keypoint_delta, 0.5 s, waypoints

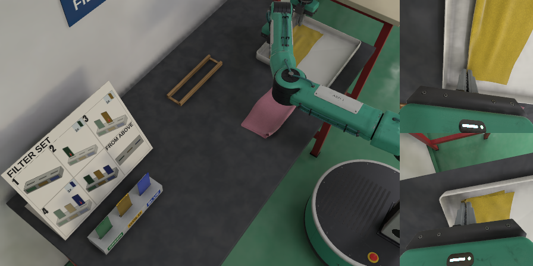R 429 1242 1411, 0 100 0, 80 0 -61, 3. L 296 1242 1232, 0 100 0, 80 0 -60, 2. Base. Camera 1267, 0 83 56, 100 0 0

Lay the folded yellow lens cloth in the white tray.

R494498505488500511512500493 L492496505512500492488500512 B500500500
